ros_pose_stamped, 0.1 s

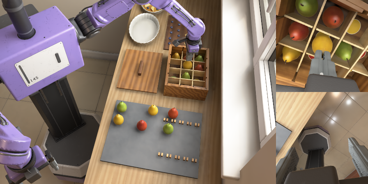R 553 -207 400, 0 0 -100, 0 -100 0, 94. L 327 654 123, 0 0 -100, 84 -54 0, 3. Base. Camera 929 -111 1205, -45 33 -83, 60 80 -1
right_pose: {position: {x: 0.5530, y: -0.2066, z: 0.3996}, orientation: {x: 1.000, y: 0.000, z: 0.000, w: 0.000}}
right_gripper: {position: 0.0940}
left_pose: {position: {x: 0.3274, y: 0.6538, z: 0.1230}, orientation: {x: 0.877, y: 0.481, z: 0.001, w: 0.001}}
left_gripper: {position: 0.0034}
base: {forward: 0.0000, left: 0.0000, turn_left: 0.000}

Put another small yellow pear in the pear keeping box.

right_pose: {position: {x: 0.5529, y: -0.2070, z: 0.3995}, orientation: {x: 1.000, y: 0.000, z: 0.000, w: 0.000}}
left_pose: {position: {x: 0.3269, y: 0.6532, z: 0.0957}, orientation: {x: 0.877, y: 0.481, z: 0.002, w: 0.000}}
left_gripper: {position: 0.0056}
